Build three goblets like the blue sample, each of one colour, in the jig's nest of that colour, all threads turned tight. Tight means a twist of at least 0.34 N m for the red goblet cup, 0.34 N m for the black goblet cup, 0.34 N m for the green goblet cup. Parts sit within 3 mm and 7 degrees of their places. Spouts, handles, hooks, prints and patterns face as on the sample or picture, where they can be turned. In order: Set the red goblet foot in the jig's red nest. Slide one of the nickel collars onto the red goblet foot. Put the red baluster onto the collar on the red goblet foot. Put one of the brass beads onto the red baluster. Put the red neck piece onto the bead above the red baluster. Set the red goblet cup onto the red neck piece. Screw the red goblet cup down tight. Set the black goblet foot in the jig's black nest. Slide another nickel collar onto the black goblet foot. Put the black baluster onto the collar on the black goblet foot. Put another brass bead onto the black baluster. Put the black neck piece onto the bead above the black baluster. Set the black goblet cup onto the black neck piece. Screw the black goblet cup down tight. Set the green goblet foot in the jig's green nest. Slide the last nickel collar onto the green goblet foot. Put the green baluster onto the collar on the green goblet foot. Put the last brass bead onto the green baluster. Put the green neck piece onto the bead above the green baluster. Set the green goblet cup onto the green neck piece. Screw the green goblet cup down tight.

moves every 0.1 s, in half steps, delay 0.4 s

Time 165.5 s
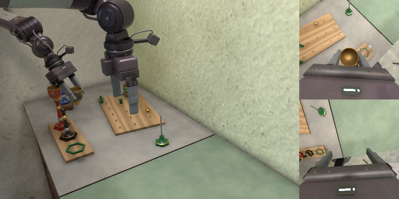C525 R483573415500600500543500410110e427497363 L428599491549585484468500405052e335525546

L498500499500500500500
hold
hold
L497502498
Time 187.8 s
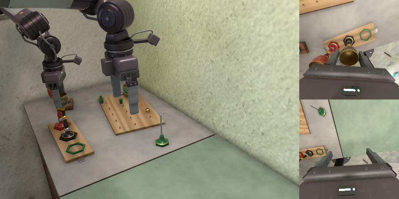C525 R483573415500600500543500410110e427497363 L415603488500600499518499402062e358511532

L497498501500394500500e506508502
L497500501500394500500e502492494
L498500499500392500500
L497498498500392500500e506508502
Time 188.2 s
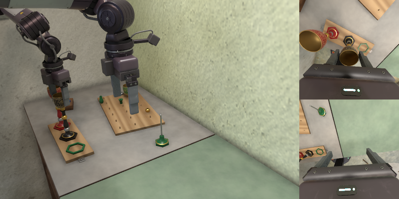C525 R483573415500600500543500410110e427497363 L415603488500600500578500438062e358512532

L497500501500392500500e502496497
L497500501500392500500e502494494
L497498498500394500500
L498498499500394500500e504502501
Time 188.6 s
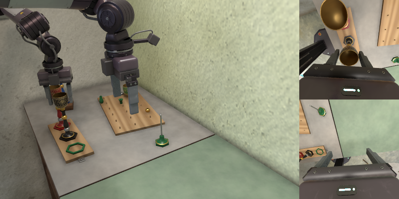C525 R483573415500600500543500410110e427497363 L415603488500600500599500515062e359512532

L497498501500392500500e502494497
L498498499500396500500
L498500499500412500500e505510503
L497500501498432499500
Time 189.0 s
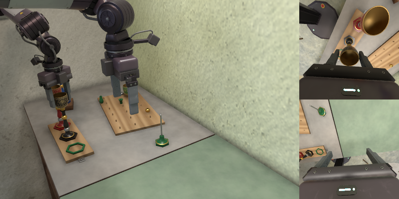C525 R483573415500600500543500410110e427497363 L415603488500600500548500588062e359513532

L497498501498462499500
L497498501500488500500
hold
L497500498500500500500
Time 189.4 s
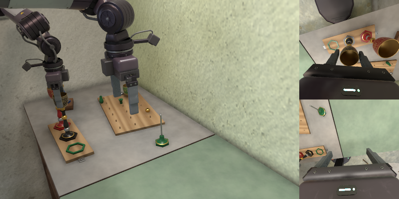C525 R483573415500600500543500410110e427497363 L415603488500600500478500597062e359513532

hold
L498498499
L498498499500500500485
hold
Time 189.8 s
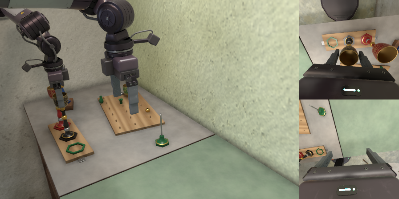C525 R483573415500600500543500410110e427497363 L415603488500600500467500594062e359514533

hold
hold
hold
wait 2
L497500501500500500494
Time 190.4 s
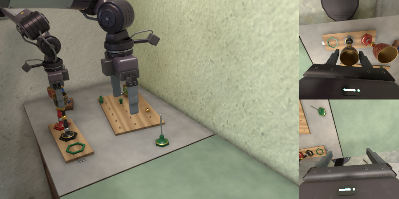C525 R483573415500600500543500410110e427497363 L415603488500600500467500594062e359514533

L497500501500506500500
L498500499500532500500
L498500499500562500500e504488491
L498500499501586498500
L498500499501602498500
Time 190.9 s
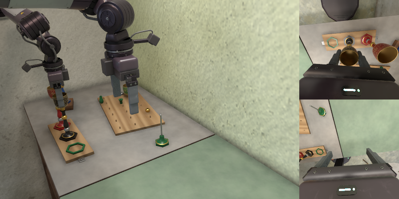C525 R483573415500600500543500410110e427497363 L415603488500600500467500594052e359514533

L497500501500606500500e502486487
L497500501500606500500
L498500499501608498500e500482486
L498500499501608498500
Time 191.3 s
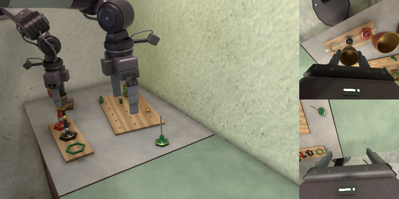C525 R483573415500600500543500410110e427497363 L415603488500600499499501600052e358512532

L498500499501608498500
L498500499501608498500e500484486
L498500499500608500500
L498500499501606498500e498482484
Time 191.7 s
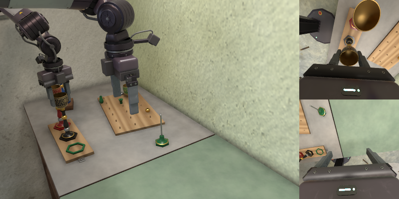C525 R483573415500600500543500410110e427497363 L415603488500600499572501569052e357508530

L498500499499606497500
L498500499498608499500
L498500499498608499500e503502499
L498500499498608499500
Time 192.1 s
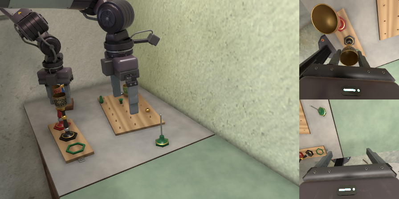C525 R483573415500600500543500410110e427497363 L415603488499600500599501483052e357505527

L498500499498608499500e504506505
L497500498498608499500
L497500498498606499500
L497500498500606500500e502506504
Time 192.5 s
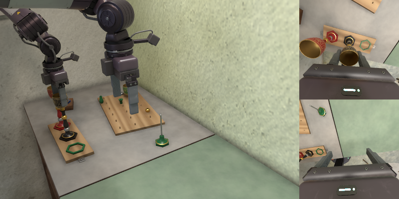C525 R483573415500600500543500410110e427497363 L415603488500600500555501416051e356502525

L497500498499608502500
L497500501499608502500e503504502
L497500501499608502500e503504502
L497500501500608500500
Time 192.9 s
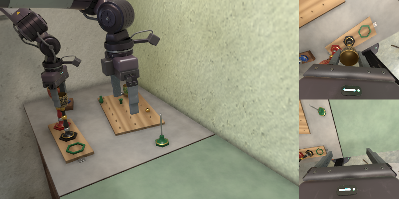C525 R483573415500600500543500410110e427497363 L415603488500600500486500401051e356501524

L496500499500606500500e504502501
L497500501500606500500
L497500501500608500500
L498500499500604500500
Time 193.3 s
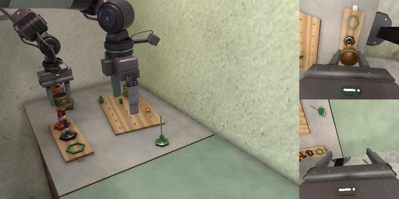C525 R483573415500600500543500410110e427497363 L415603488500600500418500443051e356502525

L498500499502590501500
L498500499500570500500
L497500501500538500500
hold
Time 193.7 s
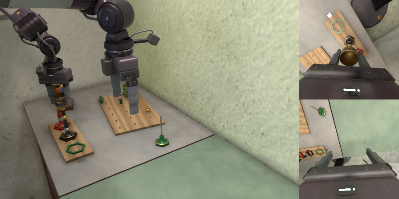C525 R483573415500600500543500410110e427497363 L415603488500600500405500532051e355501524

hold
L498500499500500500511
hold
hold
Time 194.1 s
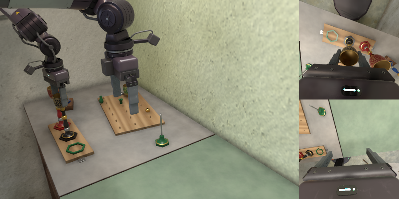C525 R483573415500600500543500410110e427497363 L415603488500600500433500575051e355499522

hold
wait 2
L497498501501494498500
L497498501501468498500
L497498501500440500500
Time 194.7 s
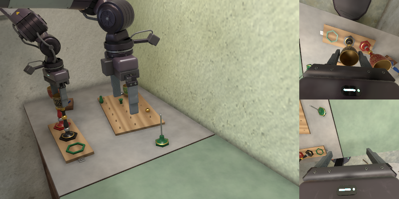C525 R483573415500600500543500410110e427497363 L415603488500600500434500575058e355499522

L497498501499418502500
L498500499500404500500
L497500501500396500500e507516512
L497498501500396500500
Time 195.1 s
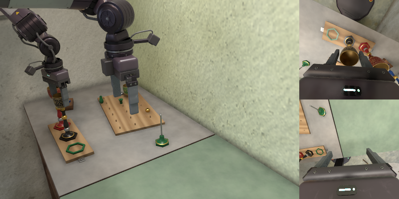C525 R483573415500600500543500410110e427497363 L415603488500600500426500568062e355499523

L498498499500396500500
L498500499500396500500
L497500501500396500500e506516509
L497498501500396500500
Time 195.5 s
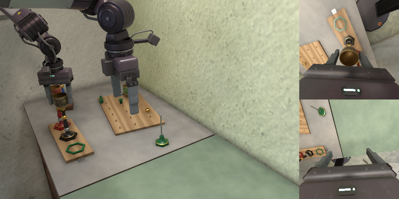C525 R483573415500600500543500410110e427497363 L415603488500600500400500503062e356503526

L498498499501396498500
L498500499500396500500
L496500499500396500500e507514507
L497498501500396500500
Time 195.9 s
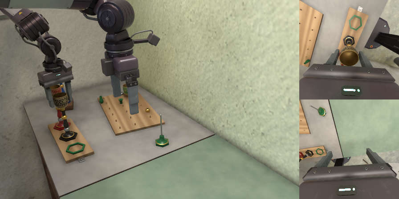C525 R483573415500600500543500410110e427497363 L415603488500600500435500424062e357507529

L498498499500398500500
L498500499500398500500e508514506
L497500501500396500500e504498498
L498498499500396500500e502492494
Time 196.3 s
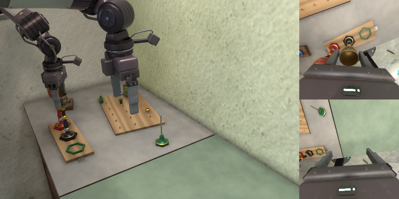C525 R483573415500600500543500410110e427497363 L415603488500600500509500400062e358511531

L497498498500396500500
L496500499500396500500e504508501
L497500501500396500500e502494494
L498498499500396500500
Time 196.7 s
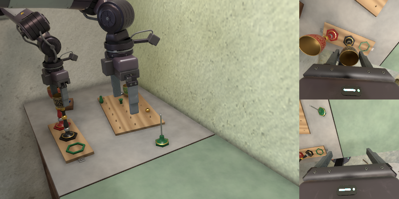C525 R483573415500600500543500410110e427497363 L415603488500600500578500437062e359513532

L498498499500396500500e507508504
L497500501500396500500e504498498
L497500501500396500500e502494494
L498498499500400500500
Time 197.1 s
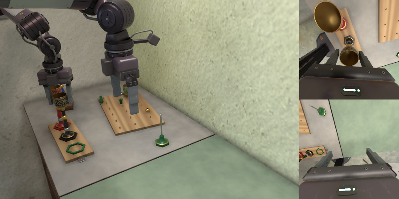C525 R483573415500600500543500410110e427497363 L415603488500600500599500512062e358512532

L498498499500414500500e504508505
L498500499500434500500
L497500501500464500500
L497498501500488500500
